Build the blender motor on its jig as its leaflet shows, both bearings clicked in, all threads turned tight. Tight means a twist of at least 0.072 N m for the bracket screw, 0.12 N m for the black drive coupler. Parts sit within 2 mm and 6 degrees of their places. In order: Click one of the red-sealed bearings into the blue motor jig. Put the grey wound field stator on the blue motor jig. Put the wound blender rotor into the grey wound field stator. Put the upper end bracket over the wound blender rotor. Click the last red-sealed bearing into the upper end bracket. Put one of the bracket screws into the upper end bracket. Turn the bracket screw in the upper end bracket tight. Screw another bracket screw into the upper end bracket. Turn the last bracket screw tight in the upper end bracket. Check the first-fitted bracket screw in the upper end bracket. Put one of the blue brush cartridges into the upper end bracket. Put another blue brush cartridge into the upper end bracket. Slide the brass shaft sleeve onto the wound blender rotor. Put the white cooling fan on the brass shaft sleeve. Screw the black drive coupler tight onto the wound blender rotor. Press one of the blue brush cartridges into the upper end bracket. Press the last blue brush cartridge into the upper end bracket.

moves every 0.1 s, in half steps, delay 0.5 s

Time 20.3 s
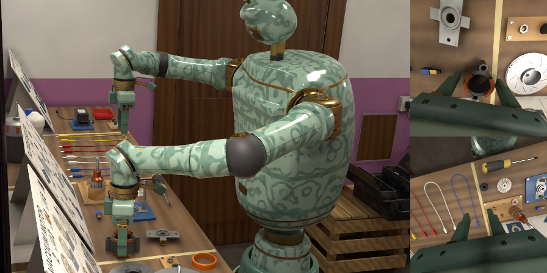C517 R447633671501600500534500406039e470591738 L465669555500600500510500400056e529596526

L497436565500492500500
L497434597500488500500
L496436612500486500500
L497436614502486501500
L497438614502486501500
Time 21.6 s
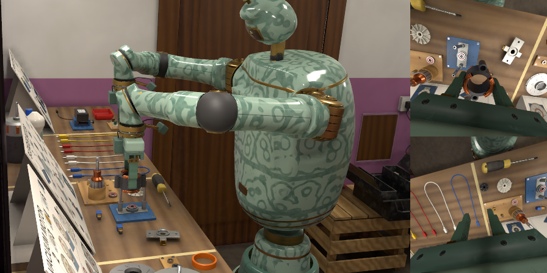C517 R447633671501600500534500406039e470591738 L463643600501600500530500405057e511576549

hold
hold
hold
L500498500
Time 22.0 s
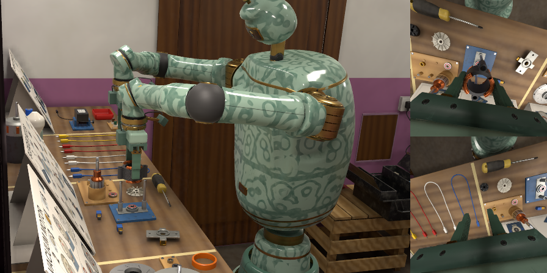C517 R447633671501600500534500406039e470591738 L463644610500600500534500406057e509577554

L503504499499500502500
L503508499497500501500
L503508499
L502508501
L502508501
L502508501
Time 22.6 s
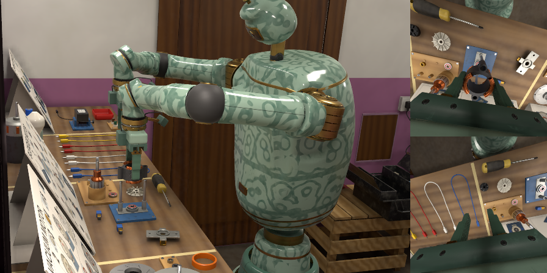C517 R447633671501600500534500406039e470591738 L463645610500600501534500406057e509577554

L500510500
L500508500
L500508500
L500508500
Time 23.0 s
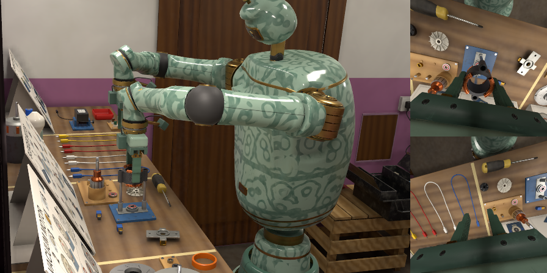C517 R448633671501600500534500406039e470591738 L464647610500600500534500406057e508578554

L500508500
L500510500
L500508500
L500508500
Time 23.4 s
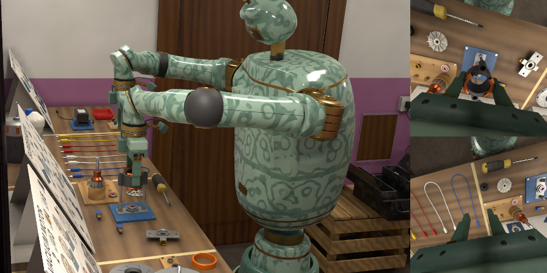C517 R448633671501600500534500406039e470591738 L463649610500600500534500406057e508580554

L500508500
L500510500
L500510500
L500508500
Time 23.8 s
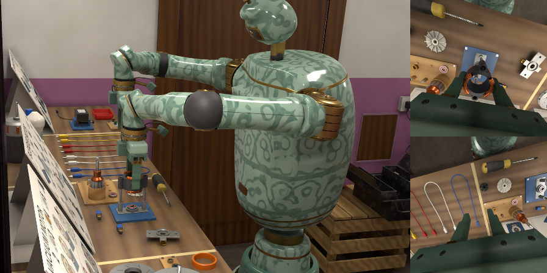C517 R448633671501600500534500406039e470591738 L464652610500600500534500406057e508582555

L500508500
L500508500
L500510500
L500508500
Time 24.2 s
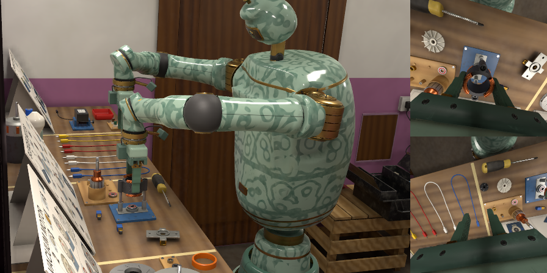C517 R448633671501600500534500406039e470591738 L464654610500600500534500406057e508583555

L500508500
L500508500
L500510500
L500508500
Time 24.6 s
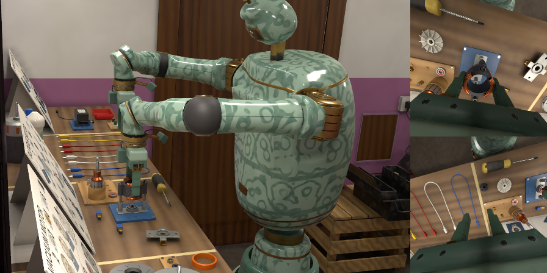C517 R448633671501600500534500406039e470591738 L464657610500600500534500406057e508585555

L500508500
L500508500
L500508500
L500508500
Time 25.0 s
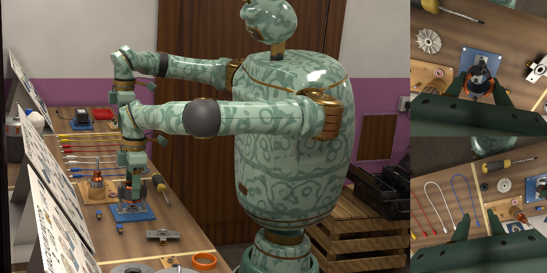C517 R448633671501600500534500406039e470591738 L464659610500600500534500406057e507586555

L500508500
L500508500
L500510500
L500498500
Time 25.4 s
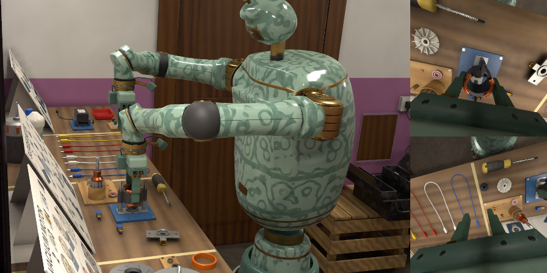C517 R447633671501600500534500406039e470591738 L464661610500600500534500406057e507588555

hold
hold
hold
hold
hold
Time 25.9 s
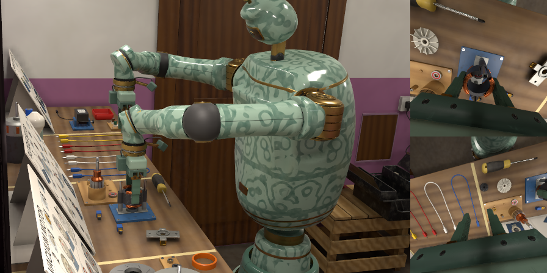C517 R448633671500600500534500406039e470591738 L463662610500600500534500406057e507588555

L500500500500500500513
R500500496 L502496501
R494502476 L504472501
R490502453 L504444495501500503497
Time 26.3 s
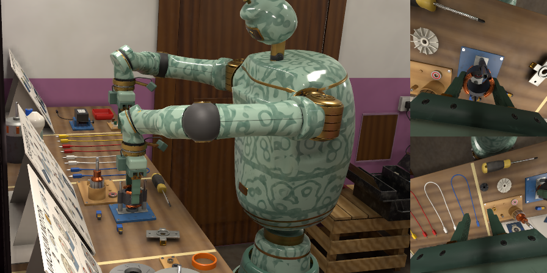C517 R448633671501600500534500406039e470591738 L463662610500600500534500406057e507588555

R484504425 L513430473
R478506406 L527434446500500500492
R475508396 L540448419
R473508396499500502497 L549460399501500498494
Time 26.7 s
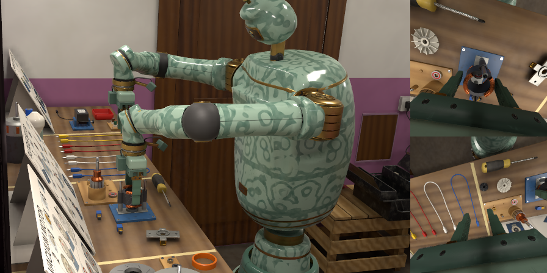C517 R447634669501600500534500406039e469591736 L464660610500600500534500406070e507587555

R475506398e484510397 L555468390
R478504406 L555470388499500497494
R483506427 L555470390
R489504451 L554470392499500497495
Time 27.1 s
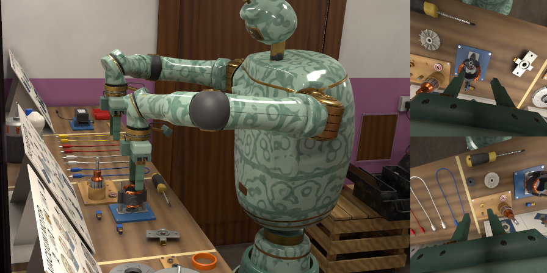C517 R442635651501600501534501406039e462591719 L468647600499600500534501406060e514578544

R495502474 L553472394
L551474400501500498497
R500500500498500499500 L541478419
L530484443
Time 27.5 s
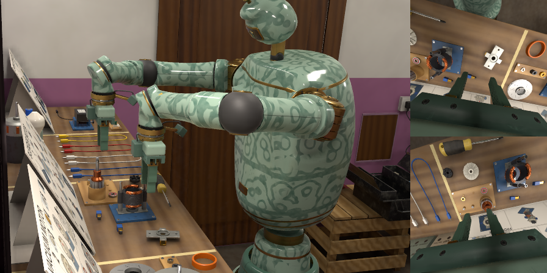C517 R437637632501600501534501406036e460592700 L479640577499600500534501406048e531574527

L516492470
L506498490
L503500499498500499500
hold
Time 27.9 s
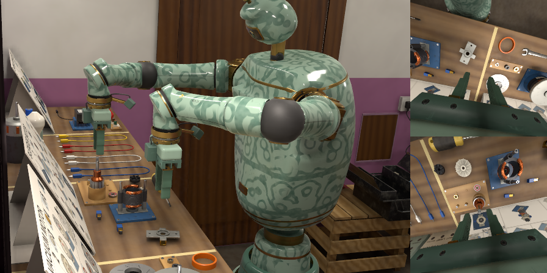C517 R436637629500600501534500406036e460593696 L488634557499600501534501406040e549574515

hold
hold
hold
R500516500
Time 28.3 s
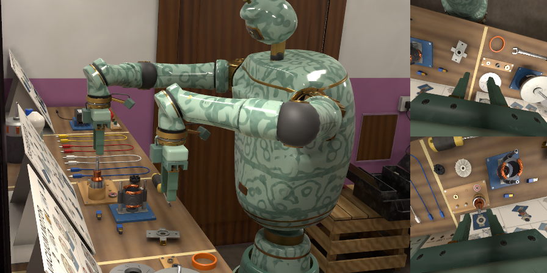C517 R436637629501600500534500406036e460593696 L490634553500600500534501406040e552574514

R500532500
R499542497499500502500
R499542497
R501536498
R502528501
R500514500
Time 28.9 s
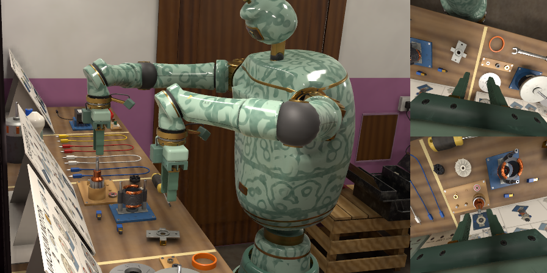C517 R436640629501600500534500406036e460595696 L490634553500600500534500406040e552574514

hold
hold
R502498501500500500464
hold
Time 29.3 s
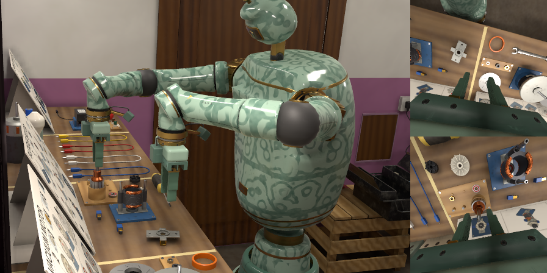C517 R436648629500600500534500406036e460600696 L490634553500600500534500406040e552574514

hold
hold
R499496502
R500474500
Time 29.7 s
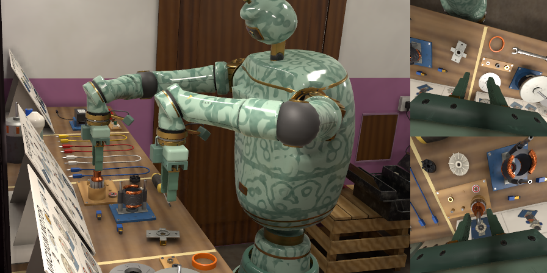C517 R436649629500600500534500406036e461600696 L490634553500600500534500406040e552574514

R502448501
R510426495
R519418490e497454490
R543424471
R567438455
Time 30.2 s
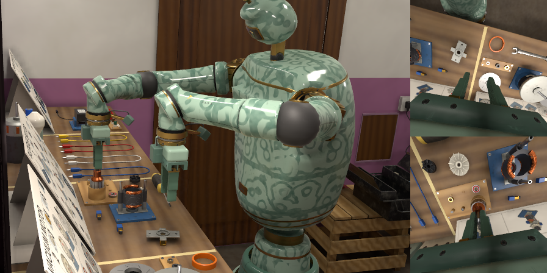C517 R436648629500600500534500406009e460599696 L490634553500600500534500406040e552574514

R582446443
R586452443500498500500
R586470443
R580492447
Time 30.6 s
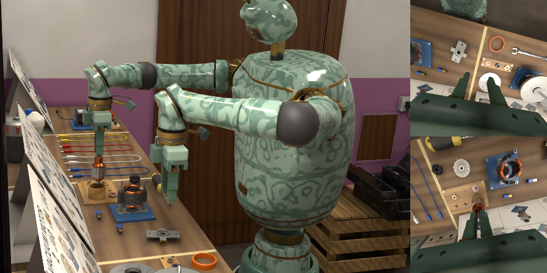C517 R438634627500600500534500406009e460590694 L490634553500600500534500406040e552574514

R554524465e506516468
R523550485
R504558500
R501546503
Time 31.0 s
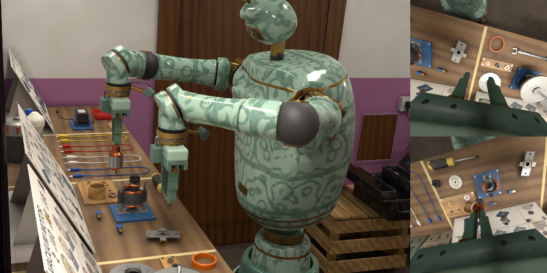C517 R455624616500600500534500406009e461580685 L490634553500600500534500406040e552574514

R502522501
hold
R500498500
hold
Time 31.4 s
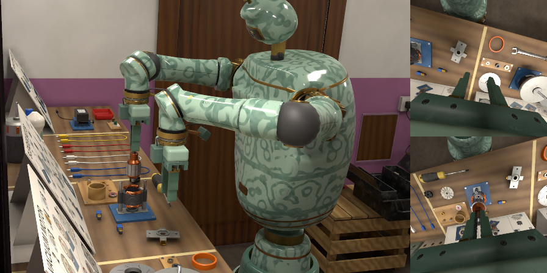C517 R464631609500600500534500406009e462586681 L490634553500600500534500406040e552574514

hold
R501502503
R501506503499500502500
R501508503
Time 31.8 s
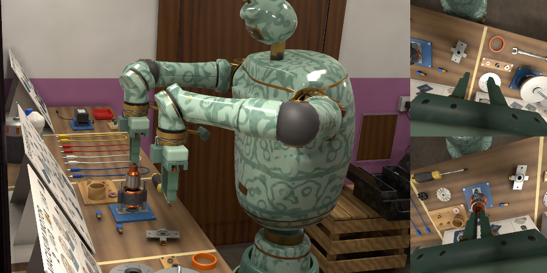C517 R464635609500600500535500406009e462588681 L490634553500600500534500406040e552574514

R502508501
R502508501
R502508501
R502508501
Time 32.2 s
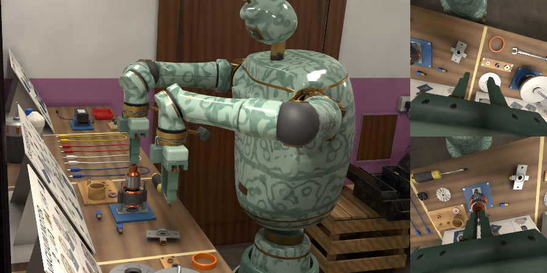C517 R464636609500600500535500406009e462589681 L490634553500600500534500406040e552574514

R500508500
R500508500
R501508503
R501508503
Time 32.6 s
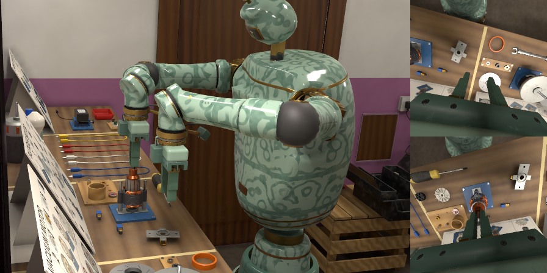C517 R464639609499600500535500406009e462590682 L490634553500600500534500406040e552574514

R502508501
R500508500
R500508500
R502508501
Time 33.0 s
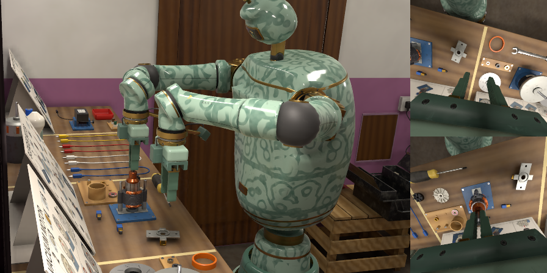C517 R464641610499600500535500406009e462592682 L490634553500600500534500406040e552574514

R502508501
R502508501
R500508500
R499508502e501514498
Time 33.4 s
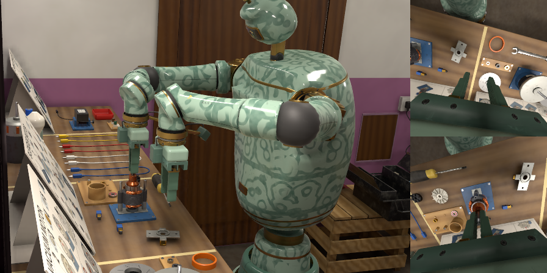C517 R464643609500600500535500406009e462594682 L490634553500600500534500406040e552574514

R499508502
R500510500
R500508500 L500498500
R500508500
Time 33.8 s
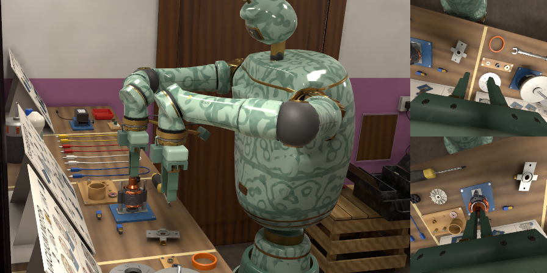C517 R464646609500600500535500406009e462595682 L490634553500600500534500406040e552574514

R499510502
R500498500
hold
hold
